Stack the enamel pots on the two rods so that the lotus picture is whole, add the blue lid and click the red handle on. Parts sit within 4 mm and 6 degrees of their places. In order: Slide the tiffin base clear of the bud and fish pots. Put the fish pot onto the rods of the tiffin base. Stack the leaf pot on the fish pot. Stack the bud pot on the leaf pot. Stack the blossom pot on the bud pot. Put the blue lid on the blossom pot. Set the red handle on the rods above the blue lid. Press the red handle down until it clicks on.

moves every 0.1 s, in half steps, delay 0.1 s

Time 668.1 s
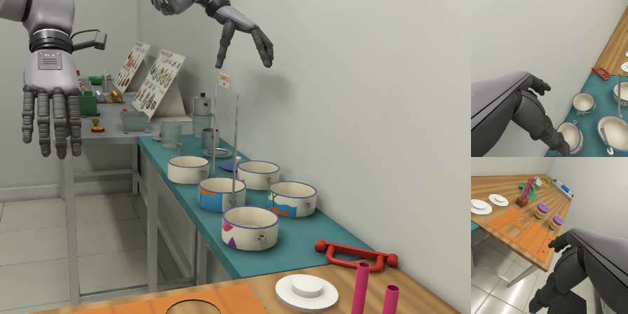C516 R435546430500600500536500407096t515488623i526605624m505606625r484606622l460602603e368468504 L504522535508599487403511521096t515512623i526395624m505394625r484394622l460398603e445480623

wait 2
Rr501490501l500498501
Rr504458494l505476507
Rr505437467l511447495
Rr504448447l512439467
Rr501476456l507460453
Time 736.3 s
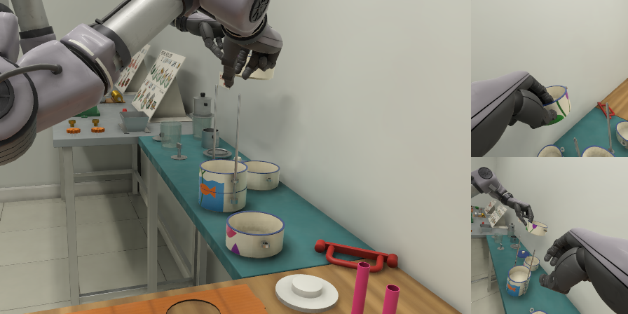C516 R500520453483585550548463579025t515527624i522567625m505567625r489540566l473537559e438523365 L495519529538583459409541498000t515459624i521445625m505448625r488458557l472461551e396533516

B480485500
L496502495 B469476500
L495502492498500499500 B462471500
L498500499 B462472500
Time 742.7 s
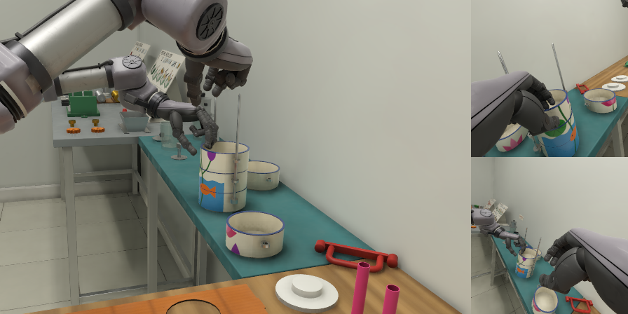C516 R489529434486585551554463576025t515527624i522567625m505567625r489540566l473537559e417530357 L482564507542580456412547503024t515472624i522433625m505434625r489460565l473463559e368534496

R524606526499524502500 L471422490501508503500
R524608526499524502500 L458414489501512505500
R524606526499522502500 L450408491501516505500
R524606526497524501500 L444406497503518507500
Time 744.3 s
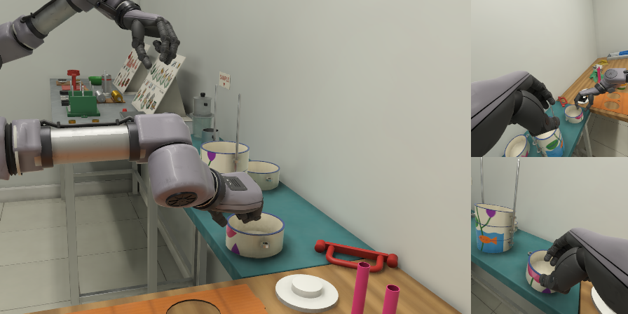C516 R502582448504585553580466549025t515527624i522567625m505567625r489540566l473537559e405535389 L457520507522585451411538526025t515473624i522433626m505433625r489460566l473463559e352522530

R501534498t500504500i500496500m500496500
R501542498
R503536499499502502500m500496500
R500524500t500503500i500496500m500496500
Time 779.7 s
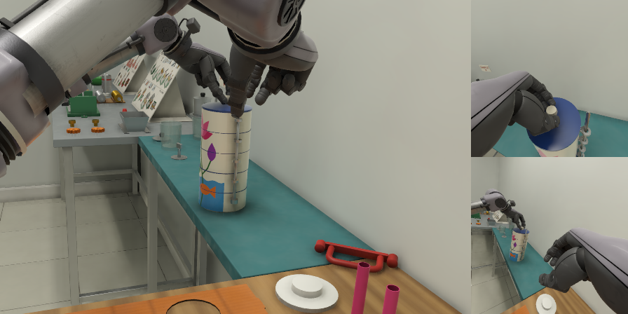C516 R503520391483585550548462579025t515527625i522566626m505567626r489540566l473538559e442522302 L496537506547587486450514414020t516471624i522436626m505436625r488457556l472460550e398534452

Lt499506500
Li500499500m500500499
L500496500t498508500i500496499m500498500r500501503l500501502
L500488500t498509501i501495500m500497501r500502506l501502505
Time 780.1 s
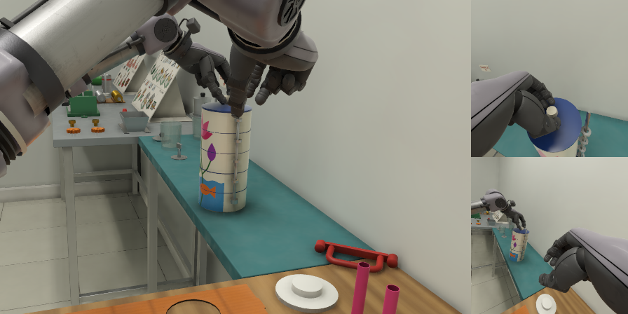C516 R503520391483585550548462579025t515527625i522566626m505567626r489540566l473538559e442522302 L496538506547587486450514414027t517475623i522433626m505432624r488457556l472460551e398534453

L498476499503504499500t498506501m500496501r500503507l501502506
L499462497503512499500t500500501r500501506l500502505
L497454493502520497500t500497500i500499500r500500504l500501504
L493450489503528495500r500500503
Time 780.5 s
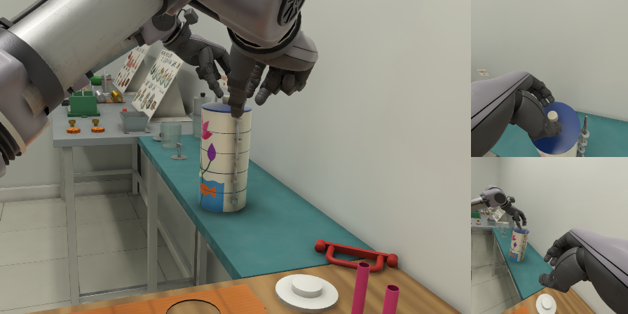C516 R503520390483585550548462579025t515527625i522566626m505567626r489540566l473538559e442522302 L496532506547587485445515418038t515481625i523428626m505428625r489460563l473462557e399533454

L488456481503532495500r500500502l500500502
L483460474504536493500
L482468468504536493500
L478474463504536493500
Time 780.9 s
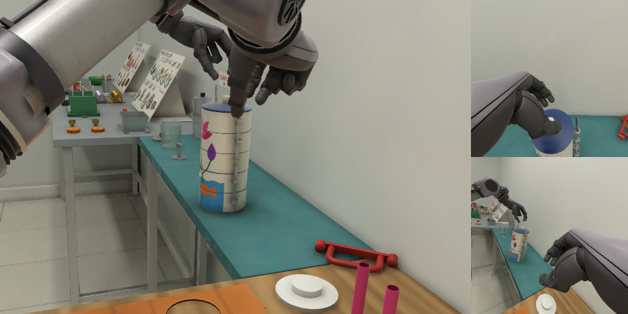C516 R503520391483585550548462579025t515527625i522566626m505567626r489540566l473538559e442522302 L493522501546586477428520433037t515479624i523427626m505428625r489460566l473463559e394533464

L477478461504538493500
L478484459504538493500
L477488456503536495500
L476494455503536495500
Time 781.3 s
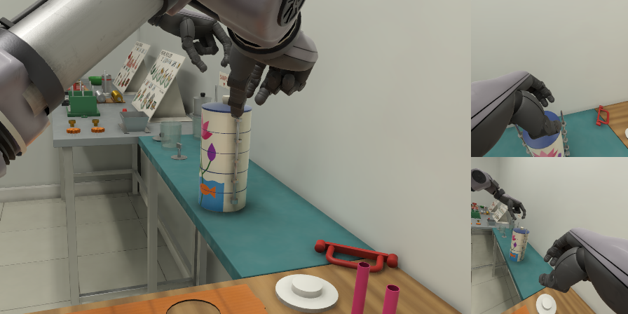C516 R503520391483585550548462579025t515527625i522566626m505567626r489540566l473538559e442522302 L488518492542585468414526456037t515479624i523427626m505428625r489460566l473463559e384531474

L476498455504538493500
L476500458504536493500
L477502456504536493500
L476504455503536495500
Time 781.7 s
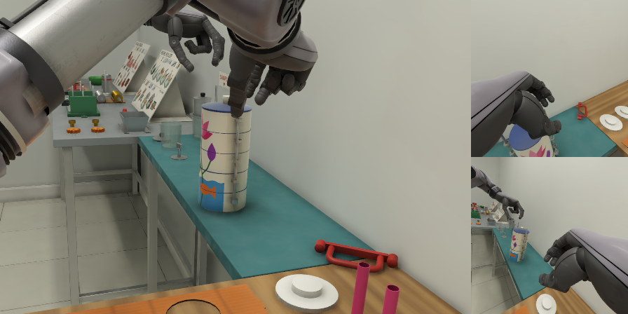C516 R503520391483585550548462579025t515527625i522566626m505567626r489540566l473538559e442522302 L483518482536585461407531481037t515479624i523427626m505428625r489460566l473463559e375527481

L477506456503536495500
L477506456504536493500
L476508458504536493500
L477508461503534495500
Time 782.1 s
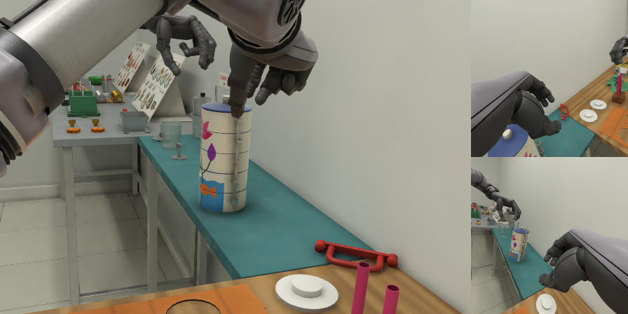C516 R503520391483585550548462579025t515527625i522566626m505567626r489540566l473538559e442522302 L477519472529585455407536507037t515479624i523427626m505428625r489460566l473463559e369524487

L482506468502528497500
L488504477501520498500
L494504487501510498500
hold
